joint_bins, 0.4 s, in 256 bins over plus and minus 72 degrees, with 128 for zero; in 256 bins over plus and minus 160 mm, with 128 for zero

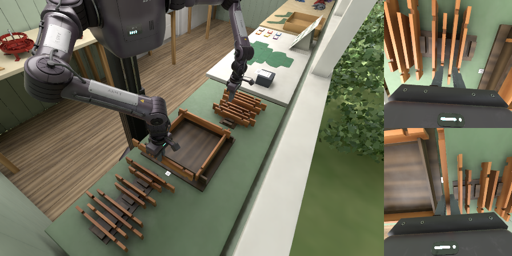R joints 78 36 -113 94 -61 -11 -47, 437 -165 142, 0 0 -100, 24 -97 0, 9. L joints 82 74 -123 97 -49 -7 -54, 368 416 127, 0 0 -100, 25 -97 0, 22. Torso joints 930. Base. Camera 854 -426 850, -47 50 -73, 69 72 5

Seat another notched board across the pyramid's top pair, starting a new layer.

122 106 132 117 125 125 140 1 123 131 128 102 134 145 106 52 128 128 128 128
